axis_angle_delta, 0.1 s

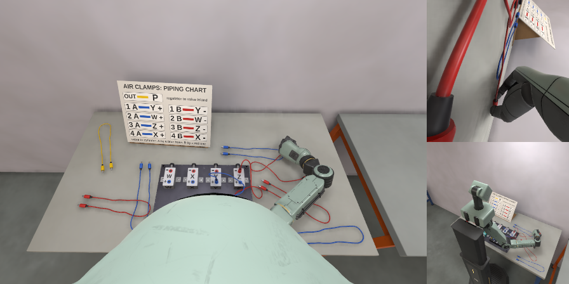R 624 -382 13, 79 -38 -49, 45 89 3, 9, tips 18 36 149, 21 77 150, 8 52 89, -13 48 80. Base. Head 0 56. Camera 100 1 811, 56 0 -83, 0 -100 0

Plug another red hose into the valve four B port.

position: 0.0 0.1 -0.5; rotation: 0.27 0.95 0.17 0.7; gripper: 0.1; thumb: 0.1 0.6 0.0; index: 0.0 -0.5 0.0; middle: 0.0 0.0 0.0; ring: 0.0 0.0 0.0
base: 0.0 0.0 0.0
